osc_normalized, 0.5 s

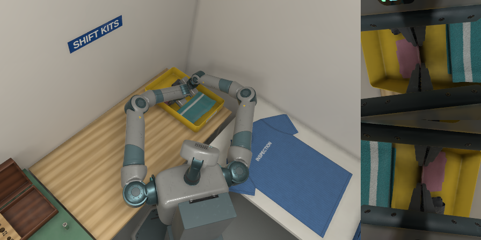R 786 -166 828, 24 37 -90, 76 50 41, 3. L 741 -105 829, 42 11 -90, -72 -56 -41, 3. Base. Camera -389 299 2253, 55 -24 -80, -26 -96 11

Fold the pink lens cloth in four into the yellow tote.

[-0.009, -0.010, 0.001, 0.000, -0.002, 0.006, 0.71, -0.005, -0.006, 0.000, 0.000, -0.004, -0.002, 0.92, 0.000, 0.000, 0.000]
